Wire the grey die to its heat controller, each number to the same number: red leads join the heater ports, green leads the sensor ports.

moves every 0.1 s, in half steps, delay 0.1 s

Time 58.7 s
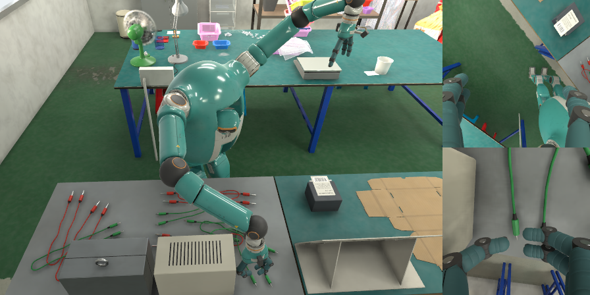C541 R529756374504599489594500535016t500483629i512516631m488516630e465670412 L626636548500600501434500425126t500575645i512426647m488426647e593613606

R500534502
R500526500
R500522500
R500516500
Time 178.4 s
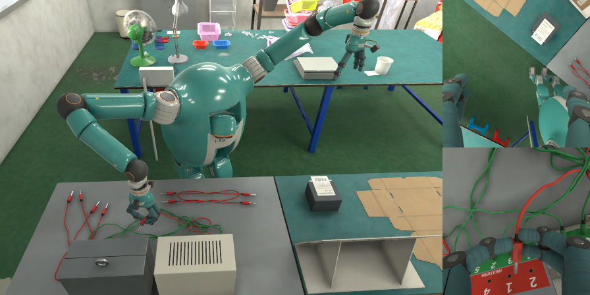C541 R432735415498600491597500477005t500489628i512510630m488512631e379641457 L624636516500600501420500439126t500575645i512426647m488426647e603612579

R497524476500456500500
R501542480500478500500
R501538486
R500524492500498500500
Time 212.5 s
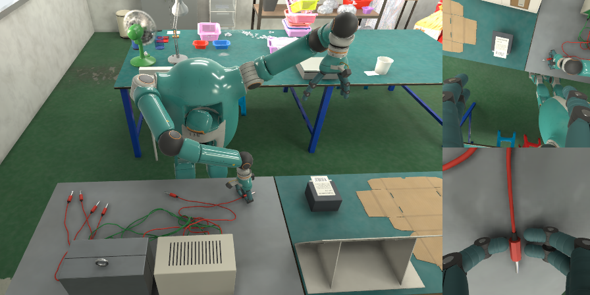C541 R529767469508600504459500591016t500483629i512516630m488516631e456679458 L590636472500600501402500480126t500575645i512426647m488426647e598613538

Rt500503500i500496501m500495500
Rt500498500i500496501m500500499
Ri500496501m500501500
Ri500496501
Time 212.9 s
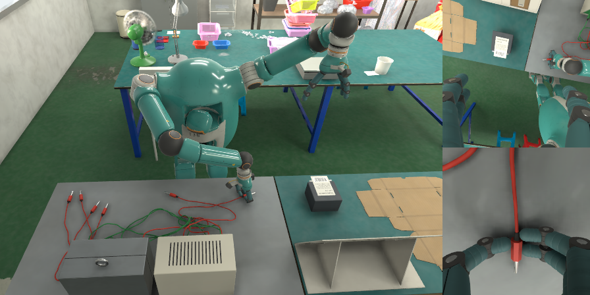C541 R529767469508600504459500591010t500485630i512512630m488514631e456679458 L590636472500600501402500480126t500575645i512426647m488426647e598613538

Ri500496501
Ri500499501
Rt500510495i500494497m500492496
Rt500520488i500487492m500484491
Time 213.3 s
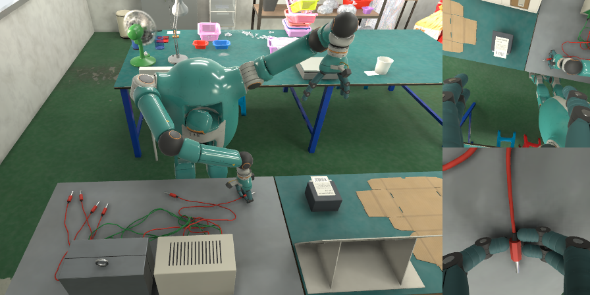C541 R529767469508600504459500591011t500483629i512509630m488515631e456679458 L590636472500600501402500480126t500575645i512426647m488426647e598613538

Rt500525481i500481487m500479486
R500500500i500481487
R500494500t500522483m500479487
R500484500
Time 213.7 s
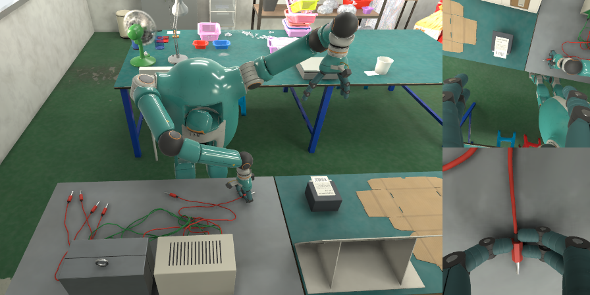C541 R529767469508600504459500591005t500488627i512509629m488513630e456679458 L590636472500600501402500480126t500575645i512426647m488426647e598613538

R500466500t500522483i500480487
R501452502
R500460500
R500476500
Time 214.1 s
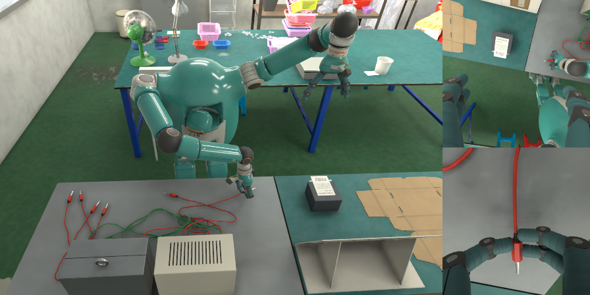C541 R529759469508600504459500591005t500488628i512509629m488513630e455675457 L590636472500600501402500480126t500575645i512426647m488426647e598613538

hold
hold
hold
R500500500
R500496500
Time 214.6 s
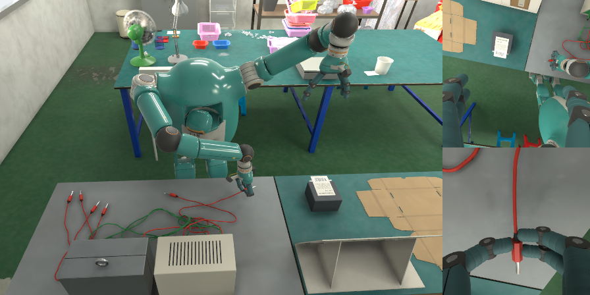C541 R529757469508600504459500591005t500488628i512509629m488513630e455673456 L590636472500600501402500480126t500575645i512426647m488426647e598613538

R500478500
R497458499
R491448495500504500500
R478450490500510500500e475460487
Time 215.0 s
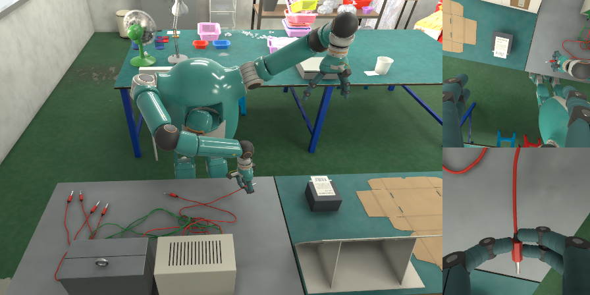C541 R529753469508600504459500591005t500488628i512509629m488513630e454671456 L590636472500600501402500480126t500575645i512426647m488426647e598613538

R450466473500524500500e448466479
R421480457500540500500e419474473
R399488447502550499500e398478474
R391488442502556499500
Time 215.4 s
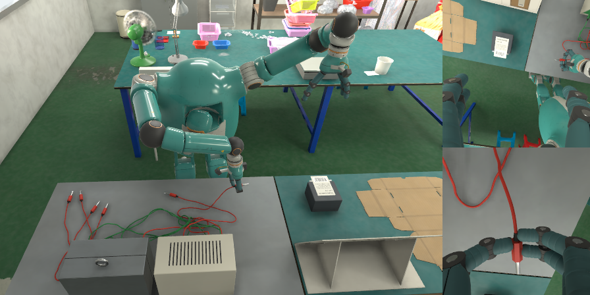C541 R516744462509600501481500598005t500488628i512509629m488513630e443664451 L590636472500600501402500480126t500575645i512426647m488426647e598613538

R390486440501556502500
R390486440501556502500
R387486439500558500500
R388488441500556500500e397478513
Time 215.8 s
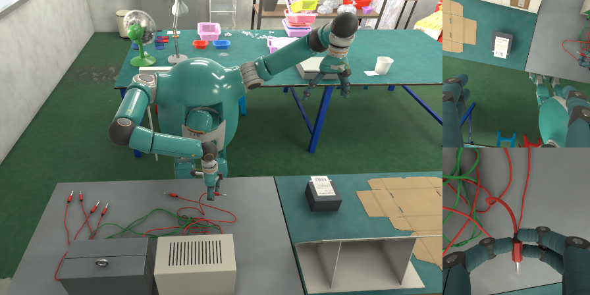C541 R491741449509600498524500597005t500488628i512509629m488513630e418659449 L590636472500600501402500480126t500575645i512426647m488426647e598613538

R390486440501556502500e405476521
R390486440501556502500e409480526
R390486440500556500500e413484530
R388488441500556500500e421486533
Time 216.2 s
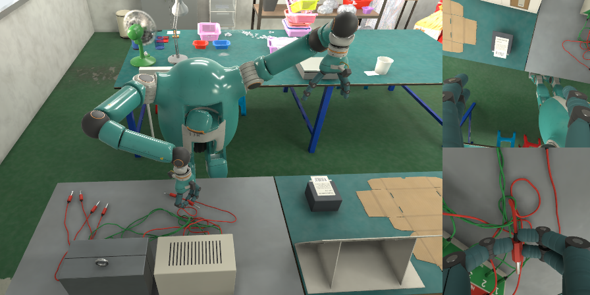C541 R470738437508600495558500582005t500488628i512509629m488513630e396655453 L590636472500600500402500480126t500575645i512426647m488426647e598612538

R390484440500556500500e430486536
R388486441501558502500e437488535
R389488438501558502500e447492533
R390488440502556499500e454494530
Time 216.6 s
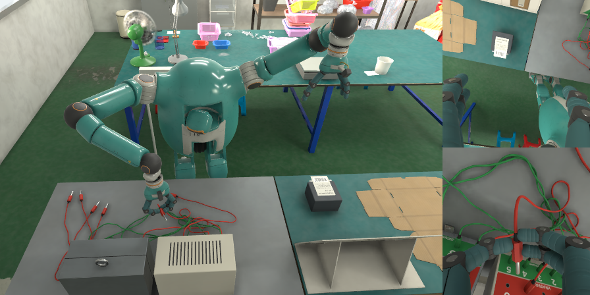C541 R442735423504600492590500545005t500488628i512509629m488513630e380652461 L590636472500600501402500480126t500575645i512426647m488426647e598612538

R402490444500550500500e465494526
R416504451500542500500e478504516
R446522460498528501500
R472544470501514502500
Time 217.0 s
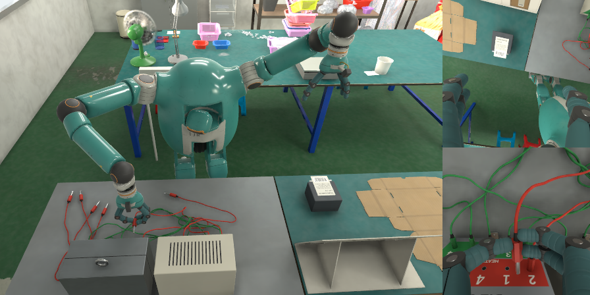C541 R421735411502600492599499511005t500488628i512509629m488513630e372652466 L590636472500600500402500480126t500575645i512426647m488426647e598612538

R492544482501506502500
R500526489
R500510496
R500504500
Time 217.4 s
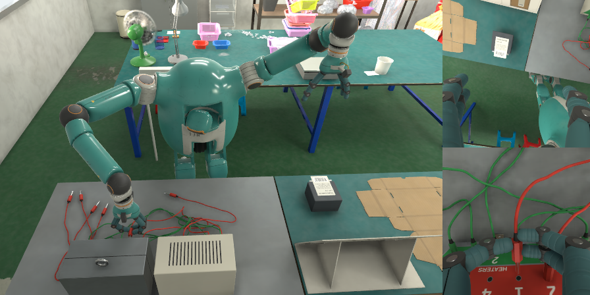C541 R420742407501600492600500506005t500488628i512509629m488513630e374656464 L590636472500600501402500480126t500575645i512426647m488426647e598612538

hold
hold
hold
hold
hold
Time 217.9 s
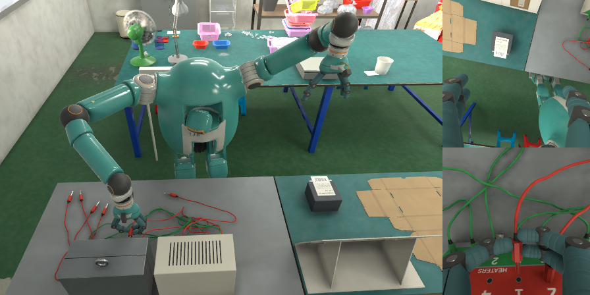C541 R420743408500600492600500506005t500488628i512509629m488513630e374656464 L590636472500600501402500480126t500575645i512426647m488426647e598612538

R502498499
hold
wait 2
R500502494
R501502487
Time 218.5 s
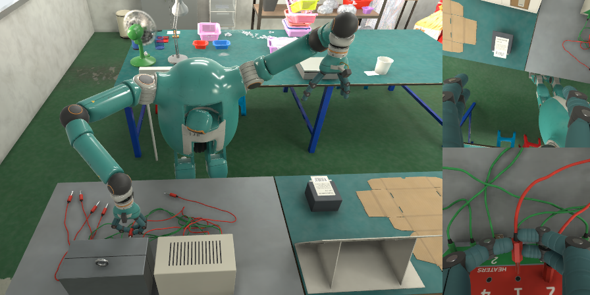C541 R420742407500600492600500506005t500488628i512509629m488513630e374656464 L590636472500600501402500480126t500575645i512426647m488426647e598612538

R501504482502498499500
R501502478
R501502478
R502500480
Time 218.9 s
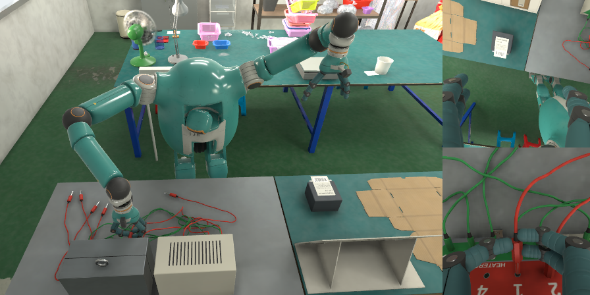C541 R420743403501600493600500507005t500488628i512509629m488513630e377658462 L590636472500600501402500480126t500575645i512426647m488426647e598612538

R500498480
R500500480
R502500475
R504500468
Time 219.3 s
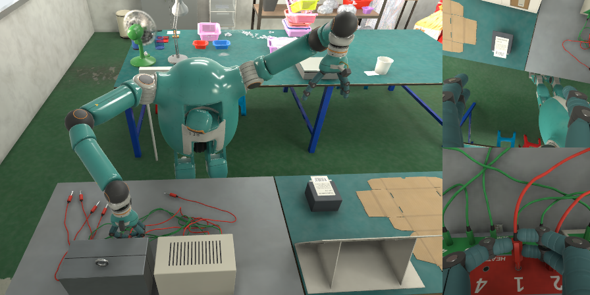C541 R420743400501600493600500508005t500488628i512509629m488512630e379659461 L590636473500600500402500480126t500575645i512426647m488426647e598612538

R505502465
R506500463
R504502464
R505500470e522500486
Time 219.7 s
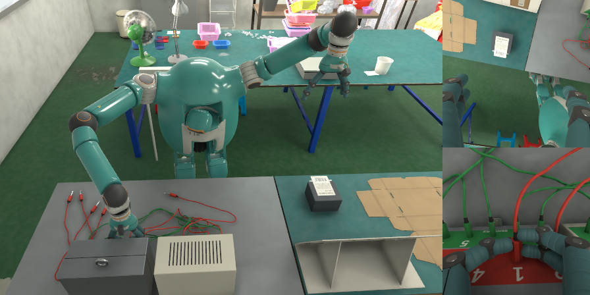C541 R420743396501600493600499508005t500488628i512509629m488512630e382661459 L590636473500600500402500480126t500575645i512426647m488426647e598612538

hold
R502498475
R503498481
R502500490
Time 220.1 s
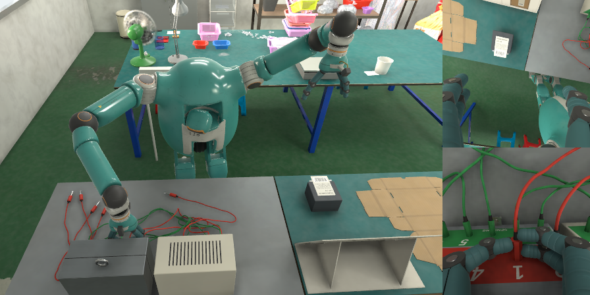C541 R420743396502600493600499508005t500488628i512509630m488512630e383660458 L590636473500600500402500480126t500575645i512426647m488426647e598612538

R503500497
R503502503
R503502503
hold
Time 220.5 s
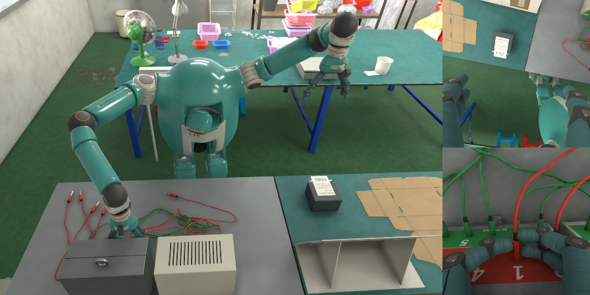C541 R420743396502600492600499507005t500488628i512508629m488512630e381660459 L590636472500600501402500480126t500575645i512426647m488426647e598612538

hold
R503500501t500521484i500482488m500480487
Rt500511493i500492495m500490494
R503498501t500499500i500504500m500501499
R502494499t500494501i500509501m500505500
R503482501t500493501i500509501m500505500
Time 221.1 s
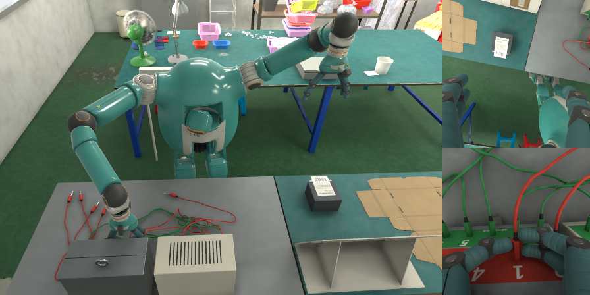C541 R420743396501600493600499507007t500487629i512510630m488513631e381660459 L590636472500600501402500480126t500575645i512426647m488426647e598612538

R503466503t500494501i500507501m500505500
R499454518t500498500i500502500m500503500
R497450534501502502500m500501500
R502462545500512500500t500501500m500499500
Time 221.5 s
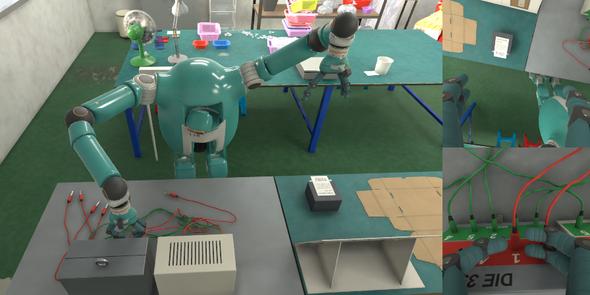C541 R420735398501600492600500507020t500481629i512518631m488518631e380656460 L590636472500600501402500480126t500575645i512426647m488426647e598612538

R509482553502526499500m500499500e478474520
R521502571502552499500e483478516
R534516590500574500500e483482516
R535522598500582500500
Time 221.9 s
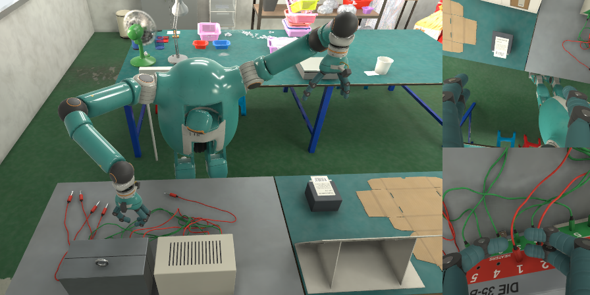C541 R423731409499600492599500486019t500481629i512518631m488517631e374650465 L590636472500600501402500480126t500575645i512426647m488426647e598612538

R537516597500584500500
R536520600502586499500
R538522601502586499500
R538522601502586499500e515502489
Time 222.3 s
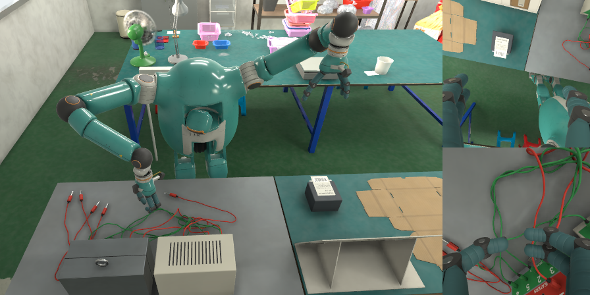C541 R432736434494600494566500425019t500482629i512518631m488517631e373649466 L590636472500600501402500480126t500575645i512426647m488426647e598612538

R538520601502588499500e522502484
R538518599500588500500
R537522602503588501500
R535522594502582499500
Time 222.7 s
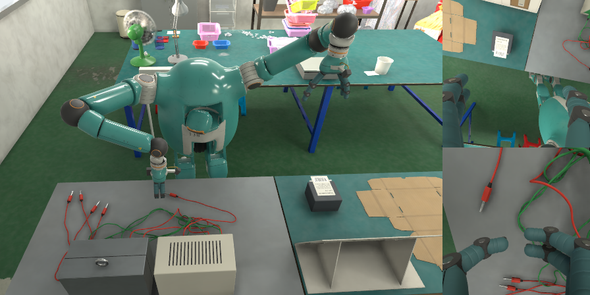C541 R439740453492600498516500401019t500482629i512518631m488517631e377650463 L590637472500600501402500480126t500575645i512426647m488426647e598613538

R527526575500566500500
R520530552500546500500
R511528526500524500500
R503520507
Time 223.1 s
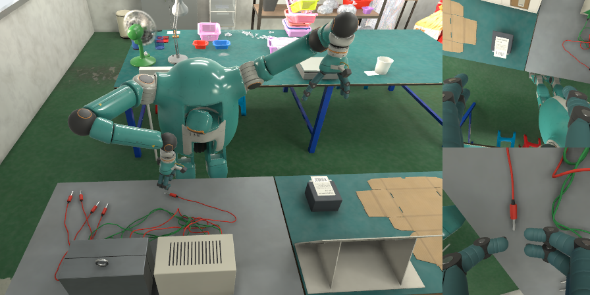C541 R446746471492600503466500406019t500482629i512518631m488517631e383657458 L590636472500600501402500480126t500575645i512426647m488426647e598612538

R500510500502502499500
hold
hold
R504508498
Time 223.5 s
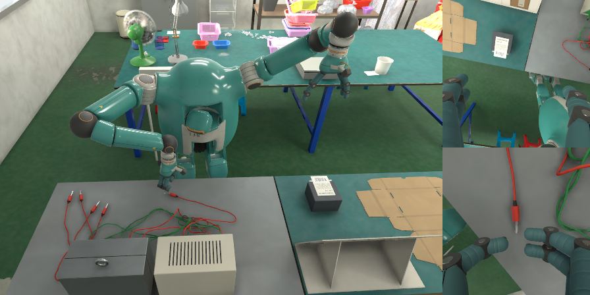C541 R446748471492600503464500407019t500482629i512518631m488517631e384659458 L590636472500600501402500480126t500575645i512426647m488426647e598612538

R507518497
R515538494e525522487
R522556491
R520560491
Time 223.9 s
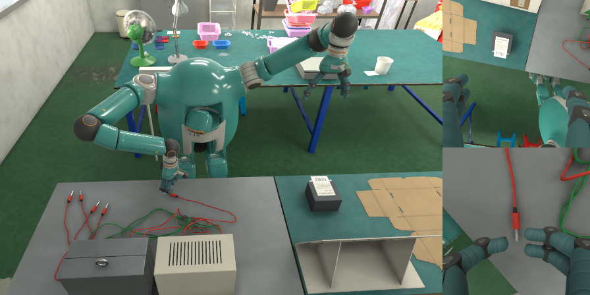C541 R448754470492600504464500407019t500482629i512518631m488517631e386662456 L590636472500600501402500480126t500575645i512426647m488426647e598612538

R516552496
R507542497
R504532498
R500520500
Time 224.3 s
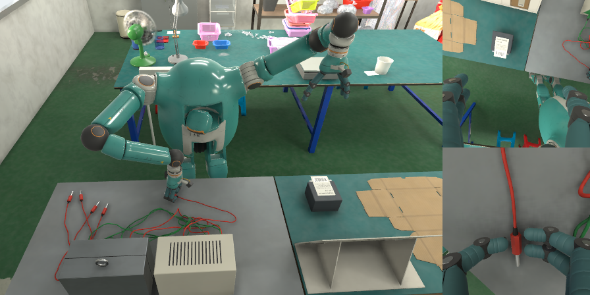C541 R451765469492600504464501407019t500482629i512518631m488517631e391670454 L590636472500600501402500480126t500575645i512426647m488426647e598612538

R500510500
R500504500
hold
R500502500i500500501
hold
Rt500504500i500497501m500496500
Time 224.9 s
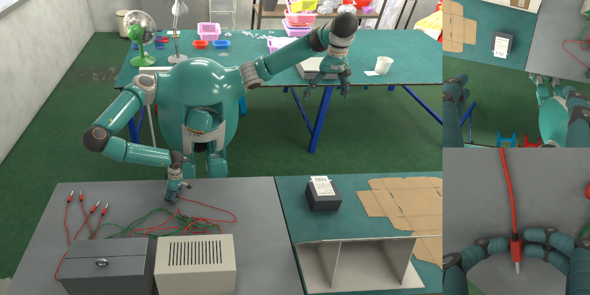C541 R451767469492600503464500407018t500482629i512517630m488517631e392672454 L590636472500600501402500480126t500575645i512426647m488426647e598612538

Rt500505500i500496501m500495500
Ri500496501m500495500
Rt500501500i500496501m500498500
Rt500498500i500496501m500501500
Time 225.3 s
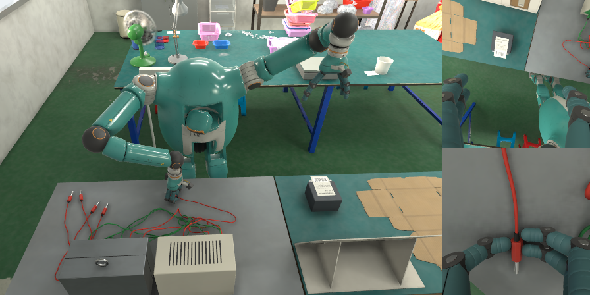C541 R451767469492600503464500407011t500485630i512514630m488514631e392672454 L590636472500600501402500480126t500575645i512426647m488426647e598612538

Ri500496501
Ri500496501
Ri500496501
Ri500495500
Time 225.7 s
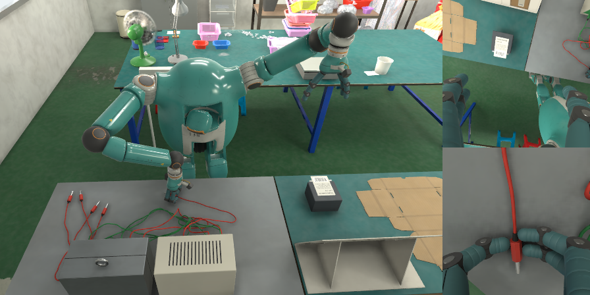C541 R451767469492600503464500407012t500483629i512509630m488515631e392672454 L590636472500600501402500480126t500575645i512426647m488426647e598612538

Rt500505498i500497499m500496498
Rt500516491i500491494m500488493
Rt500523483i500485489m500481488
Rt500525481i500481486m500479486
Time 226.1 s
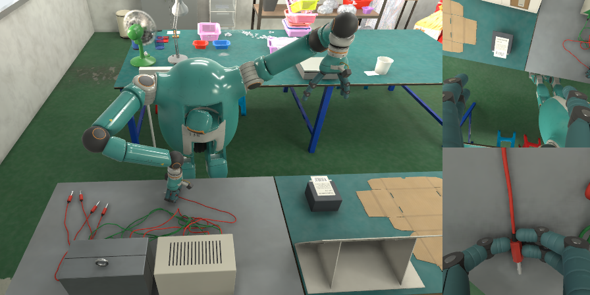C541 R451767469492600503464500407007t500486628i512508629m488513630e392672454 L590636472500600501402500480126t500575645i512426647m488426647e598612538

R500494500i500481487m500479487
R500482500t500522484
R500464500t500522483i500480487
R499454503t500523483e496464500
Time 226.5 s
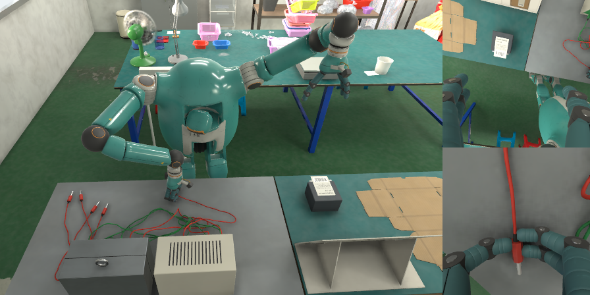C541 R451765469492600503464500407005t500488627i512508629m488513630e392671454 L590636472500600501402500480126t500575645i512426647m488426647e598612538

R500462500
R500476500
hold
hold
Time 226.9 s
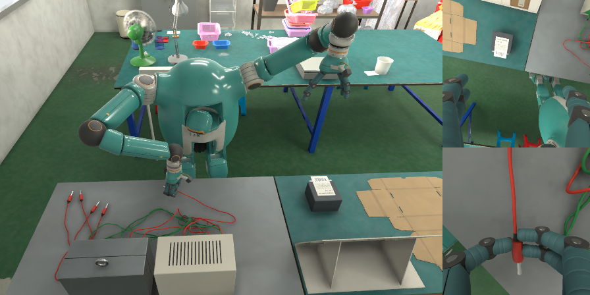C541 R451757469492600503464500407005t500488628i512508630m488513630e390665454 L590636472500600501402500480126t500575645i512426647m488426647e598613538

R500500500
hold
R500496500
R500480500
R499462498
R496450495500496500500
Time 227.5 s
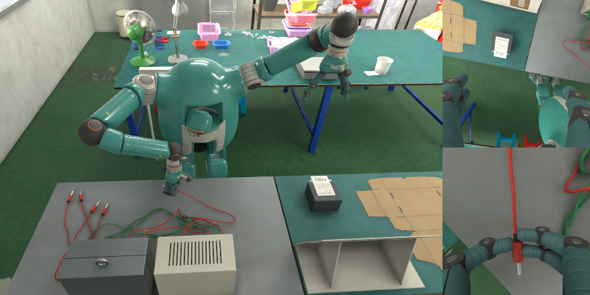C541 R451755469492600503464500407005t500488628i512508630m488513630e390664455 L590636472500600501402500480126t500575645i512426647m488426647e598613538

R490446487500486500500
R474460463500464500500
R455476441500442500500
R445482426500428500500e450470532
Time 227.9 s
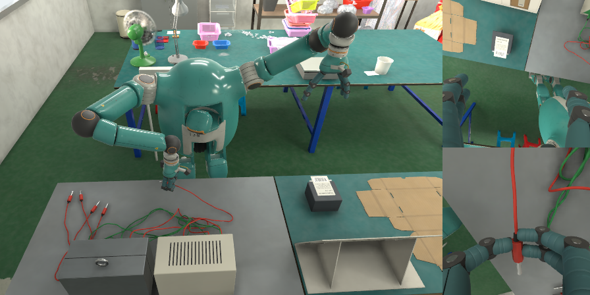C541 R448745465492600502477500403005t500488628i512508630m488513630e385656457 L590636472500600501402500480126t500575645i512426647m488426647e598613538

R439482417500420500500e452470535
R437482414500416500500e455476537
R437480414500416500500
R436482414498416501500
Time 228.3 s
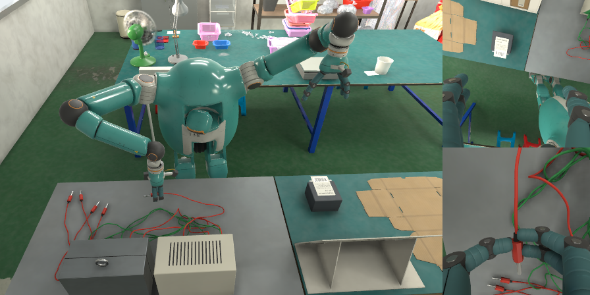C541 R435741448493600498533500406005t500488628i512508630m488513630e374650465 L590636472500600500402500480126t500575645i512426647m488426647e598612538

R436482414498414501500
R437480414500414500500
R438480415500416500500
R442484418500420500500e492498508
